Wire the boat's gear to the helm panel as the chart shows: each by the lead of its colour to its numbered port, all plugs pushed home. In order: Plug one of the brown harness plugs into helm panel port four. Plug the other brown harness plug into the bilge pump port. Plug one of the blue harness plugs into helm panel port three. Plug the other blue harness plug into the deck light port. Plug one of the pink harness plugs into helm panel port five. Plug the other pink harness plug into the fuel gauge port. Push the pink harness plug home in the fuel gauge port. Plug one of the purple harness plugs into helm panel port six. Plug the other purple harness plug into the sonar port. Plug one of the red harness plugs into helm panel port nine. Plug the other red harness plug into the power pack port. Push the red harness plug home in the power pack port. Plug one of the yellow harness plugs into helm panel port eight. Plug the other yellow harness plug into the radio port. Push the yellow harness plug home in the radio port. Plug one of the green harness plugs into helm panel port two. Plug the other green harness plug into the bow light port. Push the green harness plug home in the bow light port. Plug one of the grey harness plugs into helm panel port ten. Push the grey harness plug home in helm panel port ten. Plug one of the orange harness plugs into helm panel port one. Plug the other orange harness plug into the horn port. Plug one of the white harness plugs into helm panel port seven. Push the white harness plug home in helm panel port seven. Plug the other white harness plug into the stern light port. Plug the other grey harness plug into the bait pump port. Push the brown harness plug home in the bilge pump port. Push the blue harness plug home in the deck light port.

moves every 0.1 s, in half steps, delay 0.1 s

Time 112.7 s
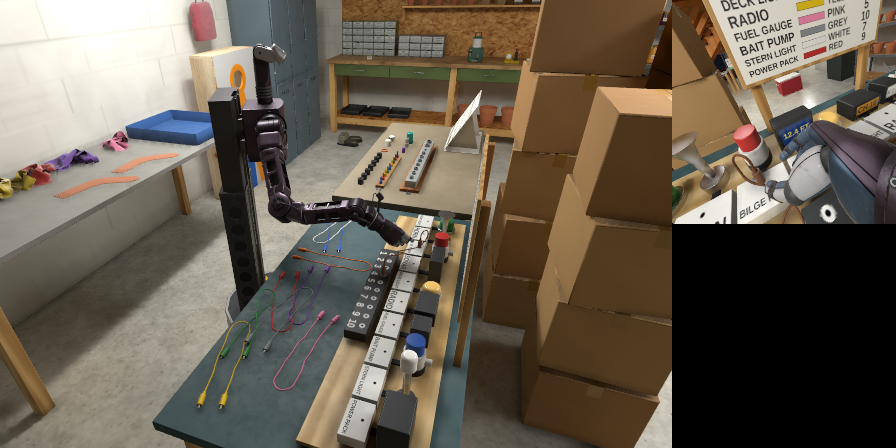C530 R557682547566560546550511414017t513518605i513561606m506536562r491534555l482533550e449664564

R461466509
hold
R500498503
hold
hold
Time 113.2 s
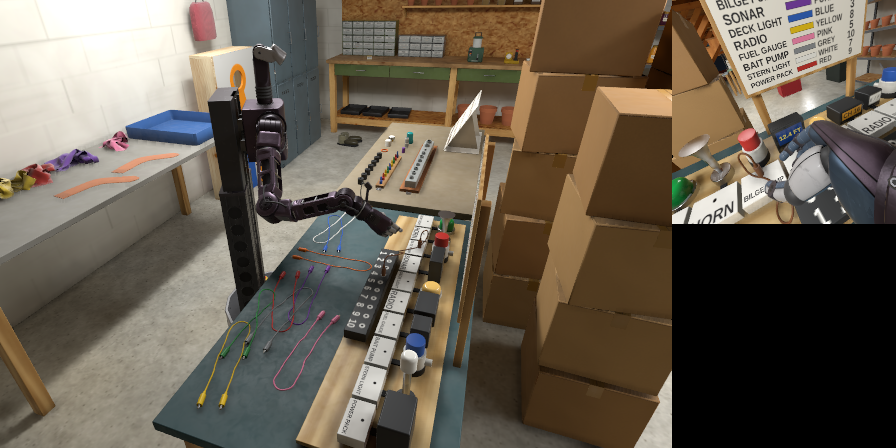C530 R550676549566560546550511414017t513518605i513561606m506536562r491534555l482533550e445663563

R498490503e501488498
R499474502e500472497
R500456503e501458498
R500446503e502452497
R500446503e502452497
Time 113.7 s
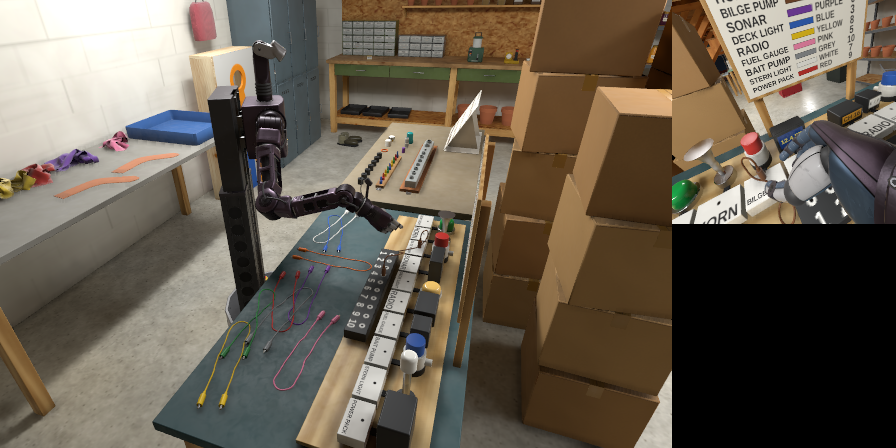C530 R550670549566560546550511414017t513518605i513561606m506536562r491534555l482533550e445656562

R499454502e501456498
R499456502e500458500
R499460502e500458500
R500472503e500464503
hold
